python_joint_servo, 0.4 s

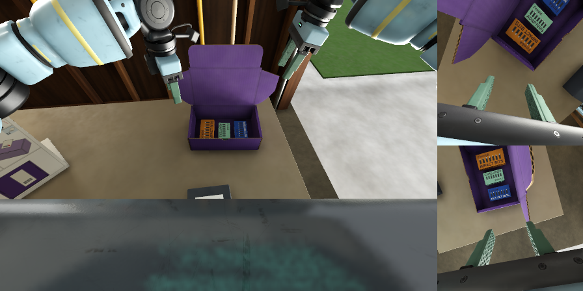R joints 110 31 -82 67 101 -93 -52, 588 -194 1115, 0 23 -97, 100 0 0, 56. L joints 107 26 -84 83 90 -97 -7, 532 131 1074, 1 1 -100, -91 -42 -2, 56. Torso joints 488. Base. Head 0 56. Camera 124 0 1398, 56 0 -83, 0 -100 0
right.servo_j([1.912, 0.537, -1.435, 1.167, 1.758, -1.628, -0.913])
right.gripper.move(0.056)
left.servo_j([1.864, 0.452, -1.467, 1.457, 1.572, -1.695, -0.126])
left.gripper.move(0.056)
torso.move(0.488)
base.move(0.000, 0.000, 0.000)
head.move(-0.001, 0.977)

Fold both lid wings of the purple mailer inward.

right.servo_j([1.897, 0.430, -1.424, 0.940, 1.765, -1.604, -1.026])
left.servo_j([1.879, 0.508, -1.385, 1.336, 1.632, -1.702, -0.726])
head.move(0.000, 0.977)
